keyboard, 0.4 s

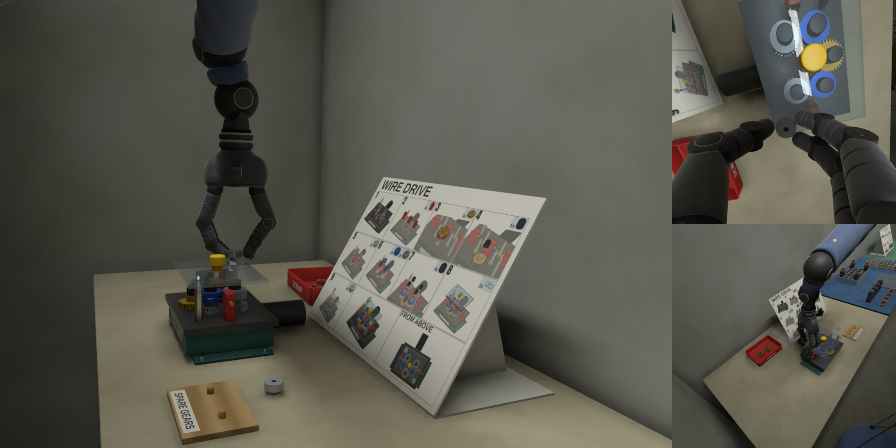R -176 189 992, 0 100 0, -99 0 -11, 23, tips 0 -23 177, 15 22 178, -15 22 178. Camera 323, 0 14 99, 100 -3 0

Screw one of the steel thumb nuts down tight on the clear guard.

> a1 w2 q42
